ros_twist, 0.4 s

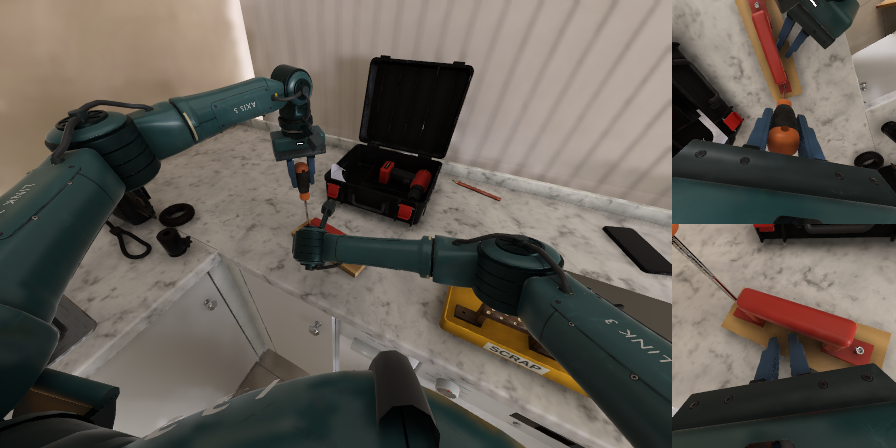R 530 136 34, 67 9 -74, 12 -99 -1, 15. L 594 197 188, 2 0 -100, -51 86 -1, 32. Base. Head 11 43. Camera 109 16 515, 72 15 -68, 20 -98 0

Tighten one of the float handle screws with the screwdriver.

right_twist: {linear: {x: 0.000, y: 0.000, z: 0.000}, angular: {x: 0.00, y: 0.00, z: 0.00}}
right_gripper: {position: 0.014}
left_twist: {linear: {x: -0.003, y: 0.001, z: 0.018}, angular: {x: -0.01, y: 0.01, z: 1.63}}
left_gripper: {position: 0.000}
cmd_vel: {linear: {x: 0.000, y: 0.000}, angular: {z: 0.000}}
head: {pan: 0.00, tilt: 0.00}
